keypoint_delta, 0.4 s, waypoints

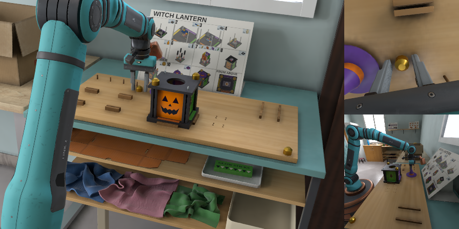R -83 574 1385, 1 100 0, -99 1 15, 37. Camera 607, 3 44 90, 100 -7 0

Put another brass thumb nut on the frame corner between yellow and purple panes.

R500499500464501506536501495
